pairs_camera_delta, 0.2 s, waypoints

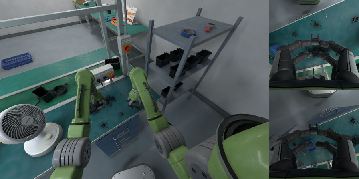R 16 101 698, 0 66 75, -97 17 -16, 16, tips 18 -17 131, 18 15 132, -18 12 130, -18 -12 130. L -235 111 689, 0 66 75, -97 18 -16, 16, tips 18 18 131, 18 -14 131, -18 -12 130, -18 12 130. Base. Head -14 49. Camera 1542, 0 -65 -76

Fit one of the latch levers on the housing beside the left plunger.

R: position x=-1 y=+1 z=-3 rotation rx=+0.3 ry=+0.4 rz=+0.1 grip=-14 thumb thumb_x=+0 thumb_y=+3 thumb_z=-2 index index_x=+0 index_y=-3 index_z=-2 middle middle_x=+0 middle_y=+0 middle_z=+0 ring ring_x=+0 ring_y=+0 ring_z=+0 | L: position x=-1 y=+1 z=-2 rotation rx=+0.3 ry=+0.2 rz=-0.1 grip=-15 thumb thumb_x=+0 thumb_y=-3 thumb_z=-1 index index_x=+0 index_y=+4 index_z=-2 middle middle_x=+0 middle_y=+1 middle_z=+0 ring ring_x=+0 ring_y=-1 ring_z=+0 | base forward=-20 left=+21 turn_left=+0.8 | head pan=+0.2 tilt=-0.2
